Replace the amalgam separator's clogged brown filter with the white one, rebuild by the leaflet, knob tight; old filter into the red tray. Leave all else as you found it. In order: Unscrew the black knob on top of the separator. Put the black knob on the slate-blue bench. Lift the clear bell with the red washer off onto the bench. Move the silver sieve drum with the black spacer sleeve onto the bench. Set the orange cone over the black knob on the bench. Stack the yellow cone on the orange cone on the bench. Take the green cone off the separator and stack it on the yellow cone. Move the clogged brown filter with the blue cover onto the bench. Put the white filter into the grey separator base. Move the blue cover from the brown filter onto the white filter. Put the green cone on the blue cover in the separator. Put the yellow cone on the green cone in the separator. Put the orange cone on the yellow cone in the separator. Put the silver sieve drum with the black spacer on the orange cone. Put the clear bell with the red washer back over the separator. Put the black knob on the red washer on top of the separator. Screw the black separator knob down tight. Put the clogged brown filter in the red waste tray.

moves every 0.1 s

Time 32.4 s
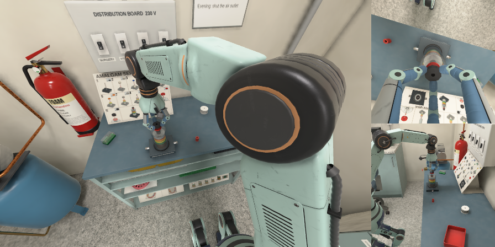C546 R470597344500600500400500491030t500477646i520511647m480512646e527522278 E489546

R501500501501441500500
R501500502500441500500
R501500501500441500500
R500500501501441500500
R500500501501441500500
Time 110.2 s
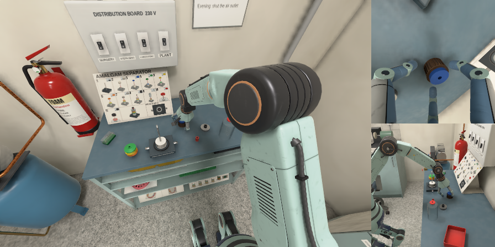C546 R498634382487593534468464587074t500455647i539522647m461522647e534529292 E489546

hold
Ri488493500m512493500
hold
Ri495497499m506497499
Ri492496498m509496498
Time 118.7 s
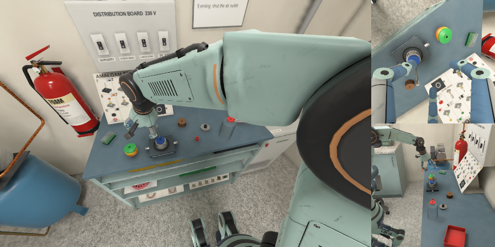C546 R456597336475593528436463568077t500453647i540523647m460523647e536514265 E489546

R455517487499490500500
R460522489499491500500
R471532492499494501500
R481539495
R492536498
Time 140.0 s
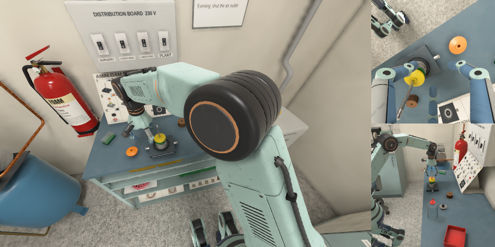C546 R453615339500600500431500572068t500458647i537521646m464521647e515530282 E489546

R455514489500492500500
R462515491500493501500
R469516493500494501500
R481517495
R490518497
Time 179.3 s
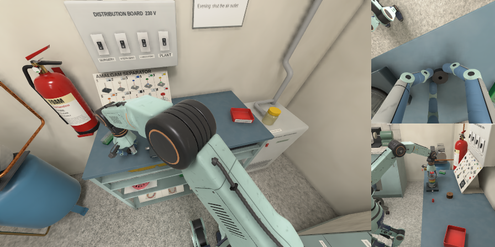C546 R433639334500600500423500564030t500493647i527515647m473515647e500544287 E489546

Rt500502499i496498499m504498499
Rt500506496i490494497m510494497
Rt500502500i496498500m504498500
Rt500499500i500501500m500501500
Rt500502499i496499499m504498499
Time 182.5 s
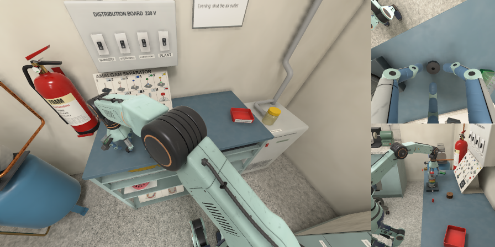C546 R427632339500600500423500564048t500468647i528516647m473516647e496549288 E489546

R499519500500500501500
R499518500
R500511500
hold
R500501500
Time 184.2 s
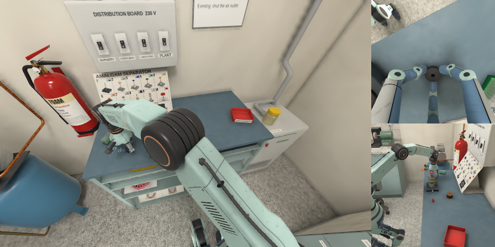C546 R427639339499600500423499564030t500477646i520511646m480512646e495551289 E489546

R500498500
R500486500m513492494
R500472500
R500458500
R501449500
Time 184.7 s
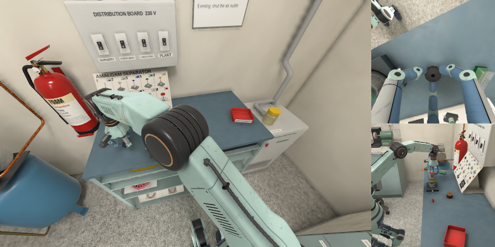C546 R427625339499600500423499564030t500477646i519511646m480512646e497548288 E489546

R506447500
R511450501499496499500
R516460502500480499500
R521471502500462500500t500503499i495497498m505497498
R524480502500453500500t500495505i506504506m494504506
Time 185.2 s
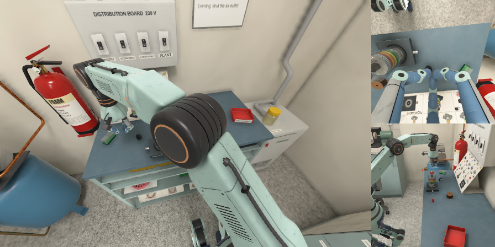C546 R435603339499600500405499530003t500488642i507504640m492504641e503540285 E489546

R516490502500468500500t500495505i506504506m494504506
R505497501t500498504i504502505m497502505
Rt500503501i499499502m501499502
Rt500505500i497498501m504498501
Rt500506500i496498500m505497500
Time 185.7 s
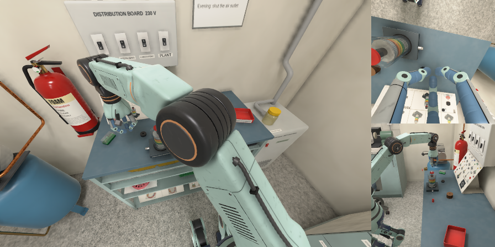C546 R438601340499600500401499511009t500487647i510506647m489506647e506537284 E489546

Rt500506500i495497500m506497500
Rt500506500i495497500m506497500
Rt500506500i495497500m505497500
R500501501500501500500t500501499i499500499m501499499
R500505506500505500500t500493499i506504499m494503499
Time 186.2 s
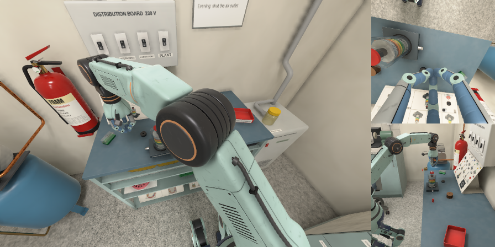C546 R438601340499600500401499512001t500492648i507504648m493504648e506537285 E489546

R500511512500509500500t500485499i515509499m485509499
R501516517500513500500t500479499i519511499m480511499
R501519520500516500500t500482500i515509500
R501519522500518500500t500490500i509505500
R500520522500518500500
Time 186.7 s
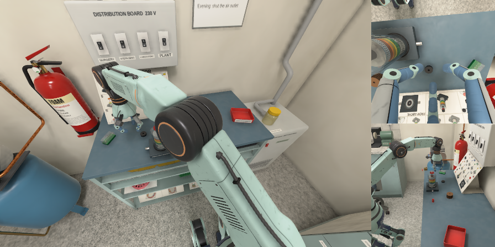C546 R438611350500600499408500540046t500469647i527516647m473515647e503545290 E489546

R500520522500518500500
R500520521500518500500
R500520522501517500500
R500519521501517500500
R500518517500517500500
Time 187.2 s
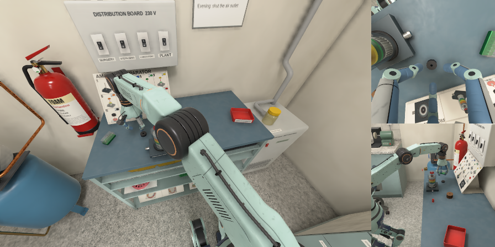C546 R439621362500600500426500568047t500468647i528516647m472516647e499558298 E489546

R501519514500515500500
R500521511500509500500
R499521507
R500517504
R500510501
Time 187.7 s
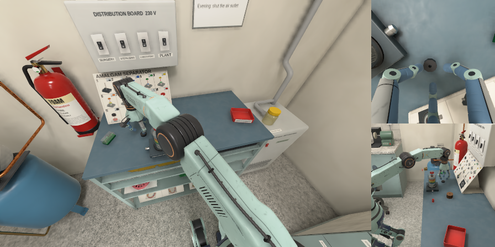C546 R439631366500600499435500576047t500468647i528516647m472516647e498566302 E489546

R500504500
hold
hold
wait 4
R502504498
R504509496501499500500
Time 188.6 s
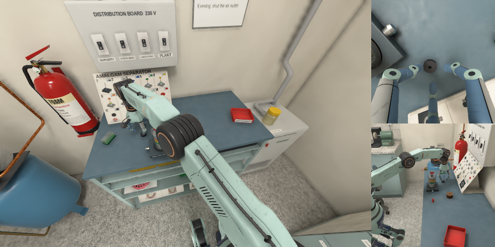C546 R439633366500600500434500576047t500468647i528516647m472516647e498565302 E489546

R504514496
R502516497
R501513499
R500509500
R500504500
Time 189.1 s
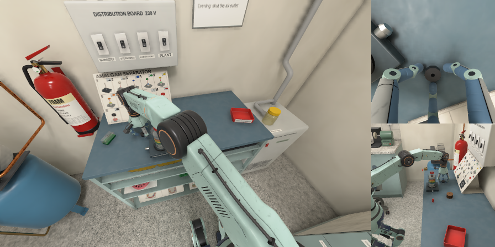C546 R440640364500600500434500575048t500468647i528516647m472516647e499563301 E489546

hold
hold
Rt500506500i495497500m504498500
hold
Rt500506500m504498500
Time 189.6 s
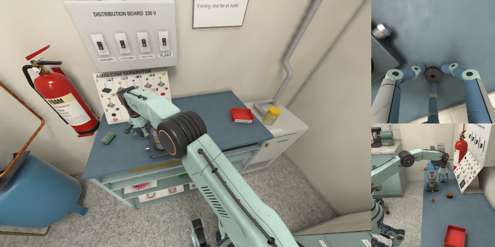C546 R440640364500600500434500575039t500474647i524514647m475514647e499563301 E489546

Rt500505500i495497500m504498500
Rm504498500
Rt500501500i499499500m502499500
Rt500505498i494496497m506496497
Rt500510495i488493494m512493494
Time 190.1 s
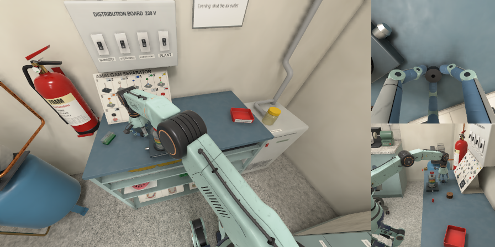C546 R440640364500600501434500575032t500477647i521512646m478513646e499563301 E489546

Rt500513494i485492492m515491492
Ri485492493m515491493
Ri485492493
Rm515491493
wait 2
R500492500
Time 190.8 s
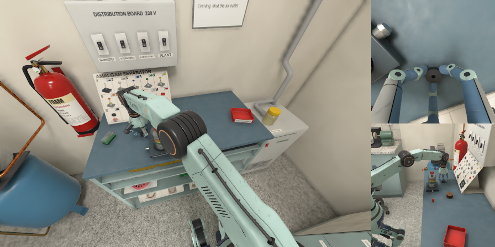C546 R440640364500600501434500575030t500478646i520511646m479512646e499563301 E489546

R500483500
R501474499
R500467500i484493493
R500463500
R501461499
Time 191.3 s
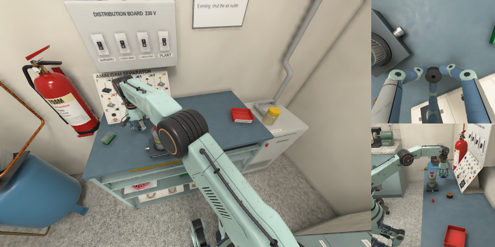C546 R440625365500600501434499575030t500478646i520511646m478512646e500560300 E489546

R505457496
R509454493500496499500
R512463491500476499500
R514475490500455500500
R517482489500446500500
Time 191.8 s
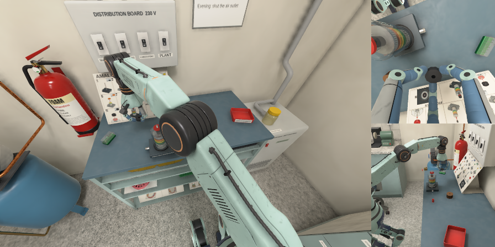C546 R445605361500600501412499547030t500478646i520511646m478512646e504550296 E489546

R519485487500444500500
R520486486500444500500
R521487485500445499500
R523487485500444499500
R522487485500444500500
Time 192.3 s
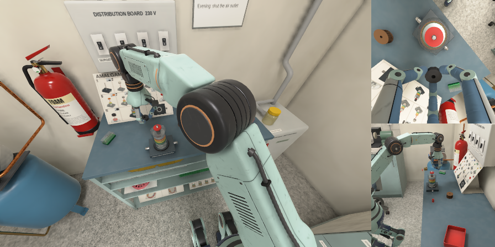C546 R456597353500600500416500446030t500478646i520511646m478512646e515534288 E489546

R522486485500444500500
R522487485500444500500
R519489487500447500500
R515492489500454500500
R512500491500466499500
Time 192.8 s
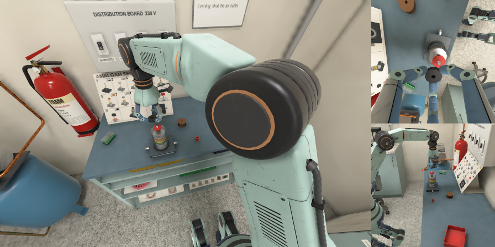C546 R467591346499600500500500400030t500478646i520511646m478512646e525524280 E489546

R510507494500480499500i484494493m516491492
R506509497500491500500
R502508499
R500505500
hold
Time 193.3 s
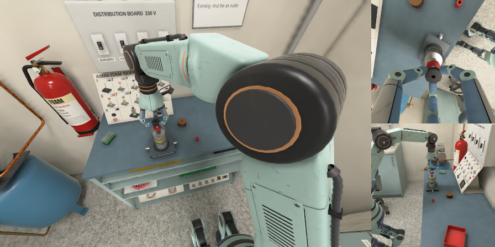C546 R470594344500600499518499402030t500478646i520512646m478512646e527522278 E489546

hold
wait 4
R500501500
R501503501m517492492
R502504501
R501505500
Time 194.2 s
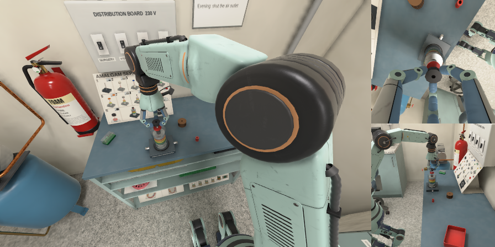C546 R470595344499600499518500402030t500478646i520512646m478512646e527522278 E489546

R500505500
R500506500
R500506500
R500505500
R500504500
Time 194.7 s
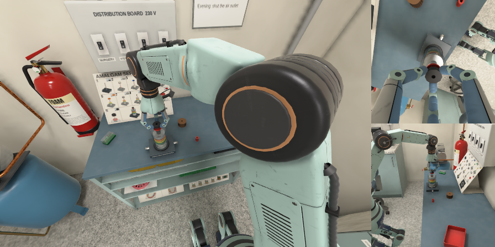C546 R470598344499600499518500402030t500479646i520512646m478512646e527522279 E489546

R500504500
hold
R500500500
hold
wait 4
R501501500500523500500
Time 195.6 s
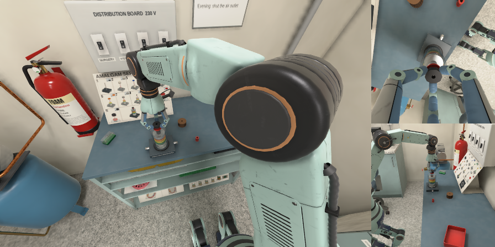C546 R470598344499600499514500401030t500479646i520512646m478513646e527522279 E489546

R501501500500547500500
R501501500500555500500
R501501500500556500500
R500501500500557500500
R500501500499556500500
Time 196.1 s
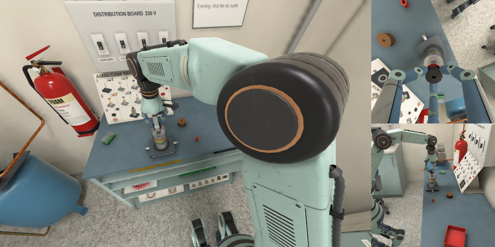C546 R470598344499600501421500438030t500479645i520512646m479513646e527522278 E489546

R500501500499556500500
R500501500500556500500
R500501500500556500500
R500501500499556500500
R500501501499556500500
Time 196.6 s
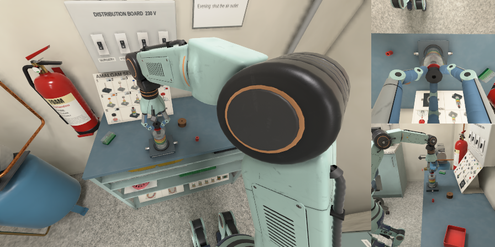C546 R470598343500600500408500539030t500479645i521511646m479513646e527522278 E489546

R499501501500556500500
R499501501500556500500t500510497i482495493
R500501501500556500500
R500501501499556500500
R500501501499556500500
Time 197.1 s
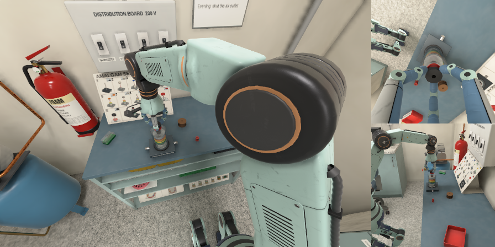C546 R470598343500600500488500599030t500479646i521511646m480513645e527522278 E489546

R500501502500556500500
R500501502500556500500
R501501502500556500500t500511495m515490493
R501501502500557500500
R501501501499556500500
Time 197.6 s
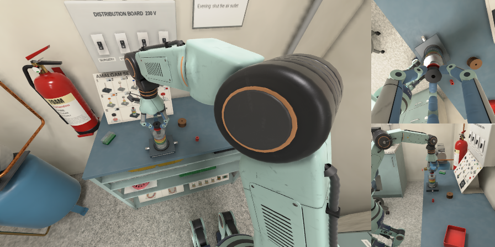C546 R470598344500600500581500558030t500478646i520511646m479512646e527522278 E489546

R501501501499556500500
R501501501500556499500
R501501501500556499500
R501501501500557500500
R502501501500553500500
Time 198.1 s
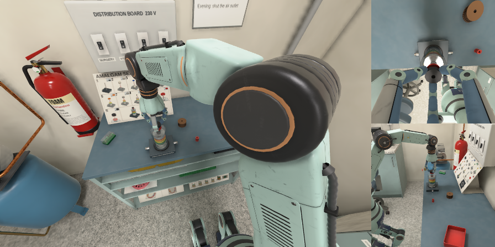C546 R470598344500600500591500458030t500478646i519512646m478512646e526523279 E489546

R501501500499532500500
R501501500499511500500
hold
hold
R500500500500500500500
hold
hold
Ri484496493m517492492
R500500500
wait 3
Rt500508497i489496496m512494495
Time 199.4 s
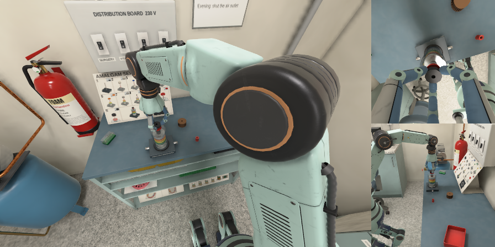C546 R470598344500600499581500441030t500478646i519512646m478512646e526523279 E489546

R501501500500499500500t500502499i497499499m504498499
Rt500499500i501501500m499501500
R501501500500496500500t500497500i503502500m497502500
R500501500500476500500t500496500i504503500m497502500
R500501500501453500500i503502500
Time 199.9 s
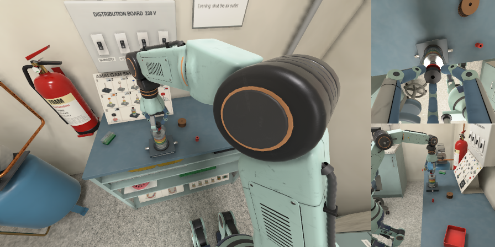C546 R470599344500600499593500464038t500474646i523514646m475514646e526523279 E489546

R500499499501443500500t500497500m500500499
R501498498500441500500t500498500i501500500m501500500
R500498499500441500500t500498500i502500500
R500499500500442500500m500501501
R500500500500441500500t500499500
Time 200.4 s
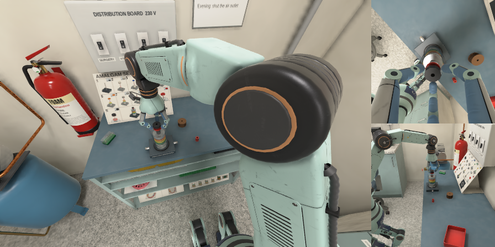C546 R470598344501600500573500568042t500471646i525515646m475515646e527522278 E489546

R500501500500441500500
R500500500500441500500
R500500500500441500500
R500500500500441501500
R500500500500442501500
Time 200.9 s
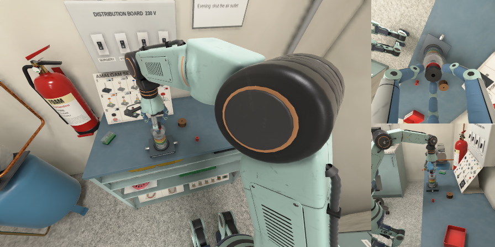C546 R470598344500600500470500596043t500471646i525515646m475515647e527522278 E489546

R500500500501442500500
R500500500501440500500
R500500500500441500500
R500500501500442500500
R500500500501441500500
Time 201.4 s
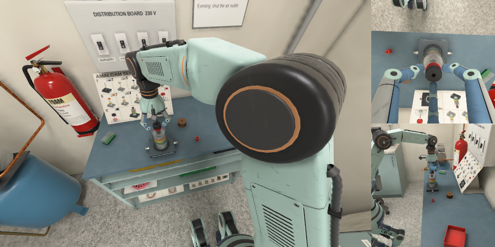C546 R470598344500600500401500515043t500471646i525515646m475515647e527522278 E489546

R500500500501441500500
R500500500500440500500
R500500500500441500500
R500500500501441500500
R500500500501441500500
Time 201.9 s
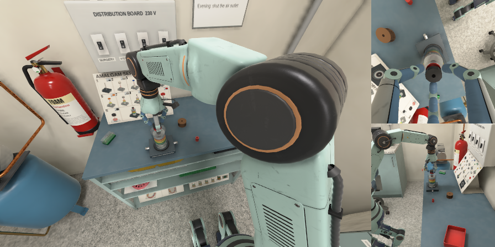C546 R470598344499600500443500418043t500471646i525515646m475515647e527522278 E489546

R500500500501441500500
R500500500500440500500
R500500500500441500500
R500500500501445500500
R500500500501466500500
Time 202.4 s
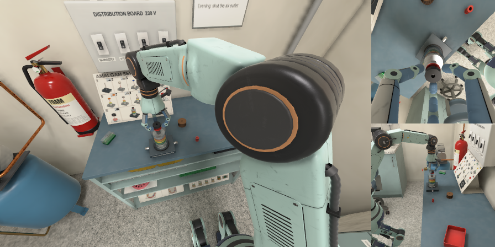C546 R470598344500600500543500410043t500471646i525515646m475515647e527522278 E489546

R500500500500488500500
hold
hold
Rt500505500i497498500m504497500
hold
Rt500505500i497498500m504497500
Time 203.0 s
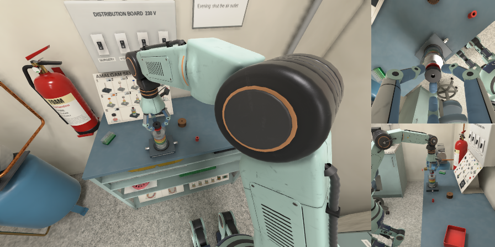C546 R470598344500600499547500412037t500474646i524513646m477513647e527522278 E489546

Rt500505500i497498500m502499500
Rt500499500i497498500m500500499
Rt500499500i497498501
Rt500501499i500501500m501499499
R500500500500504500500t500507498i494497498m508495498
R500500500500525500500t500511496i490494495m513492495
